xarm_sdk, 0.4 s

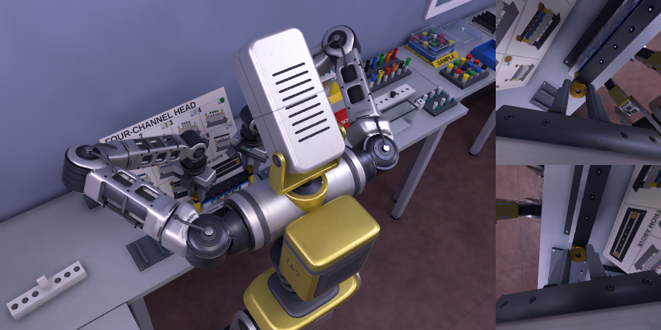R 351 -86 154, 0 0 -100, 88 47 0, 26. L 346 102 154, 0 0 -100, -88 -47 0, 27. Base. Camera -383 428 1216, 54 -37 -76, -53 -84 3
right.set_servo_cartesian([351.0, -85.6, 154.3, 179.9, -0.1, 117.9])
right.set_gripper_position(203)
left.set_servo_cartesian([345.8, 102.2, 153.8, 179.8, 0.0, -62.0])
left.set_gripper_position(205)
base.move(0.0, 0.0, 0.0)

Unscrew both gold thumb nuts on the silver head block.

right.set_servo_cartesian([351.0, -85.6, 154.3, 179.9, -0.1, 155.8])
right.set_gripper_position(0)
left.set_servo_cartesian([345.9, 102.3, 153.9, 179.8, 0.0, -24.2])
left.set_gripper_position(0)
base.move(-0.2, 0.0, 0.0)
